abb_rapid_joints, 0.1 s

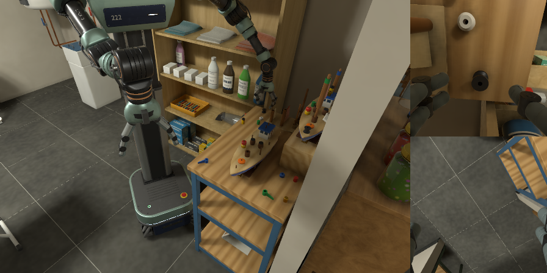R joints 46 -18 63 -13 -110 -82, 614 -88 353, 0 0 -100, 0 100 0, 126, tips 0 -75 146, 12 74 147, -12 74 147. L joints -38 56 63 76 -39 -1, 148 660 68, 2 6 -100, -86 -51 -5, 66, tips 0 43 145, 12 -41 147, -12 -41 147. Torso joints 931. Base. Camera 1148 -138 785, -73 30 -62, 38 92 0
T_ROB_R: MoveAbsJ [45.8,-17.5,63.1,-12.9,-109.8,-81.7], vmax, fine, tool0;
T_ROB_R: g_MoveTo 126.1;
T_ROB_R: Set_thumb [0.0,-74.9,145.6];
T_ROB_R: Set_index [11.5,73.7,146.7];
T_ROB_R: Set_middle [-11.5,73.7,146.7];
T_ROB_L: MoveAbsJ [-37.5,56.3,63.4,76.4,-39.2,-0.8], vmax, fine, tool0;
T_ROB_L: g_MoveTo 66.5;
T_ROB_L: Set_thumb [0.0,42.7,145.2];
T_ROB_L: Set_index [11.5,-40.9,146.6];
T_ROB_L: Set_middle [-11.5,-40.8,146.5];
Set_torso [931.1];
Set_base [0.0,0.0,0.0];

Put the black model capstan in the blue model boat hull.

T_ROB_R: MoveAbsJ [45.9,-17.5,62.9,-12.8,-109.7,-81.6], vmax, fine, tool0;
T_ROB_R: Set_index [11.5,73.6,146.8];
T_ROB_R: Set_middle [-11.5,73.6,146.8];
T_ROB_L: MoveAbsJ [-32.0,52.0,57.3,73.5,-40.2,-5.7], vmax, fine, tool0;
T_ROB_L: g_MoveTo 67.0;
T_ROB_L: Set_thumb [0.0,42.4,145.0];
T_ROB_L: Set_index [11.5,-41.2,146.6];
T_ROB_L: Set_middle [-11.5,-41.2,146.5];
Set_base [-0.1,0.0,0.0];
